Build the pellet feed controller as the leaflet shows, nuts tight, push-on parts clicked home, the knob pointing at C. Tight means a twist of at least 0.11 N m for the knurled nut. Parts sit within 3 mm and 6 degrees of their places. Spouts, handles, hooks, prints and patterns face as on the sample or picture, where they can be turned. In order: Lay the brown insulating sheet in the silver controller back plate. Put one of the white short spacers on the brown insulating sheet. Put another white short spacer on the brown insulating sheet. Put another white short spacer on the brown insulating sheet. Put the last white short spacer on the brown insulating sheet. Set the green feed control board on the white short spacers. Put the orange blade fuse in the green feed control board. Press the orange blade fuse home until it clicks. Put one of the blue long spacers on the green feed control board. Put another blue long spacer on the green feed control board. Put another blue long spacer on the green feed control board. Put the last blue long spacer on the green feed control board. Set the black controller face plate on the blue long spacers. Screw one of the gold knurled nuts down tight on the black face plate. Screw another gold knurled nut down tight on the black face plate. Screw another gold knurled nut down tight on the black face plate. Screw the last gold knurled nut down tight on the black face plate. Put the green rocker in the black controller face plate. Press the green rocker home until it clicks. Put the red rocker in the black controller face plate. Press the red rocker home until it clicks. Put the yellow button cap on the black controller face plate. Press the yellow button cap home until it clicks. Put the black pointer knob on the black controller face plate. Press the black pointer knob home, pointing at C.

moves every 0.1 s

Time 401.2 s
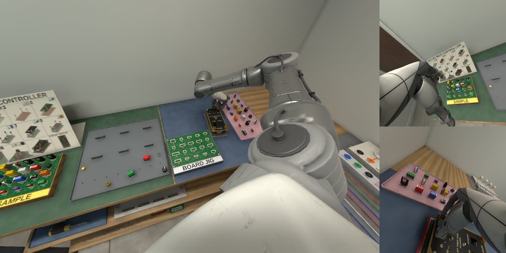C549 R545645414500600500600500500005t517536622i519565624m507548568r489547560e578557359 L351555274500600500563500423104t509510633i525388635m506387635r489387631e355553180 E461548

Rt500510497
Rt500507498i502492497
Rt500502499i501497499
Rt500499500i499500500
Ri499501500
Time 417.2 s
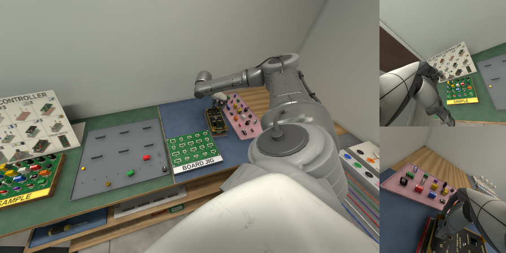C549 R545645414500600500600500500005t517536622i519565624m507548568r489546560e579557358 L351555274500600500563500423104t509510633i525388635m506387635r489387631e355553180 E461548

Rt500499500i501500500
Ri501501500
Rt500499500i500501500
Rt500499500
Rt500498500i500501500
Rt499495499i499506499m500499502r500499502
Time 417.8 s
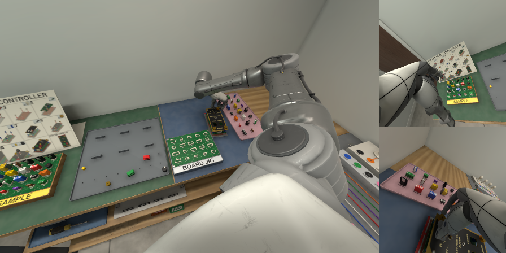C549 R545645414500600500600500500008t517533622i519567624m507548568r489546560e579557359 L351555274500600500563500423104t509510633i525388635m506387635r489387631e355553180 E461548

Rt499496500i499506499m500499506r500499505
Rr500499506
Ri499501500m500500507r500499506
R501499499500485500500m500500506r500499506e504494499
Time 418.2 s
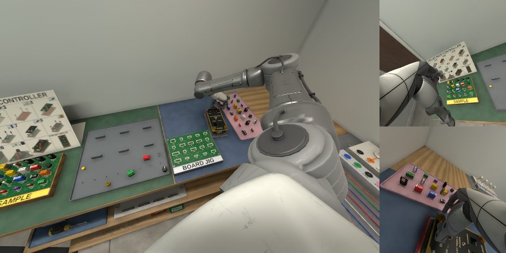C549 R545645414500600500600500500014t516529622i518573623m507547574r489545566e579557359 L351555274500600500563500423104t509510633i525388635m506387635r489387631e355553180 E461548

R501499499500463500500i500499500m500500506r500499505
R501498498500451501500r500499503
R501498498500448501500
R501498498501447501500
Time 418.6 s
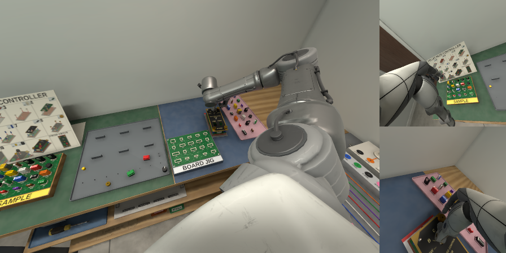C549 R546645414500600499580500560014t516529622i518572623m507547580r489544571e590551354 L351555274500600500563500423104t509510633i525388635m506387635r489387631e355553180 E461548

R501499498501447501500
R500500499500447501500e526480481
R500499499500447501500
R501498499500447501500
